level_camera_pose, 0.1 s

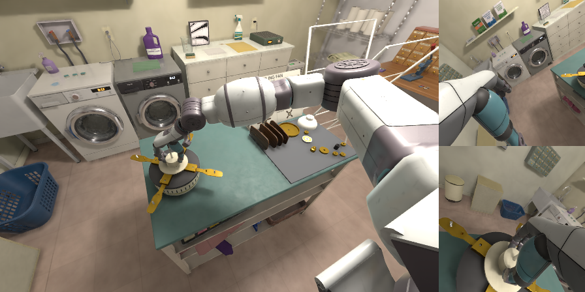R -202 539 446, 0 100 1, -99 0 14, 45, tips 21 23 153, 30 88 155, 6 89 155. L -592 127 59, 0 100 0, 42 0 -91, 119, tips 21 14 152, 30 -130 154, 6 -130 154. Base. Head -25 46. Camera 685, 0 72 69, 100 0 0
R450635362500600501401500514045t500500500i500500500m500500500 L352532265500600500542500409119t500500500i500500500m500500500 B500500500 E500500

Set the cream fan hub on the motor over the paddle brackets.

R450636362500600501401500514030t501513498i499492498m500496499
